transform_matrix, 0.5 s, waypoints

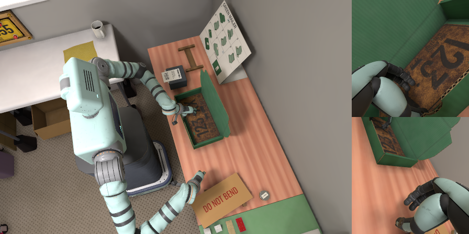R 357 -321 965, 2 2 -100, 82 57 2, 24, tips 13 21 104, 18 58 105, 3 58 105. L 433 55 894, 10 1 -100, -100 -2 -10, 43, tips 12 -9 104, 18 -65 105, 3 -64 105. Base. Camera 263 -482 2202, 6 39 -92, 96 -27 -5
right matrix: -0.571 0.821 0.016 0.357 0.821 0.570 0.016 -0.321 0.004 0.022 -1.000 0.965; gripper: 0.024; thumb: 0.013 0.021 0.104; index: 0.018 0.058 0.105; middle: 0.003 0.058 0.105
left matrix: 0.023 -0.995 0.096 0.433 -1.000 -0.022 0.007 0.055 -0.005 -0.096 -0.995 0.894; gripper: 0.043; thumb: 0.012 -0.009 0.104; index: 0.018 -0.065 0.105; middle: 0.003 -0.064 0.105
base: 0.000 0.000 0.000

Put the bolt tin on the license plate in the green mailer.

right matrix: -0.570 0.821 0.016 0.357 0.821 0.570 0.015 -0.321 0.003 0.022 -1.000 0.965; thumb: 0.013 0.021 0.105
left matrix: 0.022 -1.000 -0.021 0.428 -1.000 -0.022 0.001 0.055 -0.001 0.021 -1.000 0.918; gripper: 0.042; thumb: 0.013 -0.011 0.105; index: 0.018 -0.067 0.105; middle: 0.003 -0.066 0.105
